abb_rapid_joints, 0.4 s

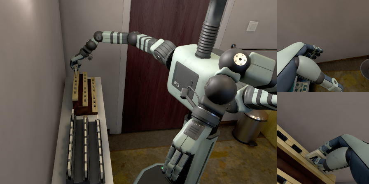R joints 145 97 35 65 48 0 -97, 402 -690 162, 4 -1 -100, 91 -41 5, 3, tips 13 30 104, 20 46 106, 5 47 105, -9 36 47. L joints 164 54 46 111 79 -9 -27, 461 341 433, 0 0 -100, -96 -29 0, 81, tips 13 10 103, 18 -89 104, 3 -89 105, -11 -90 102. Torso joints 802. Base. Camera 767 573 862, -48 -68 -55, -85 52 10
T_ROB_R: MoveAbsJ [145.1,97.2,34.6,64.9,47.5,0.5,-97.1], vmax, fine, tool0;
T_ROB_R: g_MoveTo 3.4;
T_ROB_R: Set_thumb [13.0,30.4,104.5];
T_ROB_R: Set_index [19.9,45.7,105.6];
T_ROB_R: Set_middle [5.3,47.3,104.7];
T_ROB_R: Set_ring [-8.5,35.8,47.2];
T_ROB_L: MoveAbsJ [163.6,54.2,46.1,110.7,79.3,-9.1,-27.3], vmax, fine, tool0;
T_ROB_L: g_MoveTo 80.6;
T_ROB_L: Set_thumb [12.6,10.3,103.3];
T_ROB_L: Set_index [17.7,-89.0,104.3];
T_ROB_L: Set_middle [3.4,-89.5,105.3];
T_ROB_L: Set_ring [-10.6,-90.1,102.1];
Set_torso [801.9];
Set_base [0.0,0.0,0.0];

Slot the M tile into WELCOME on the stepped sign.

T_ROB_R: MoveAbsJ [145.1,97.2,34.4,64.8,47.4,0.4,-97.0], vmax, fine, tool0;
T_ROB_R: g_MoveTo 5.4;
T_ROB_R: Set_thumb [13.0,29.4,104.5];
T_ROB_R: Set_index [19.9,46.8,105.5];
T_ROB_R: Set_middle [5.3,48.3,104.7];
T_ROB_R: Set_ring [-8.5,35.8,47.1];
T_ROB_L: MoveAbsJ [163.6,54.2,46.1,110.7,79.4,-9.2,-27.3], vmax, fine, tool0;
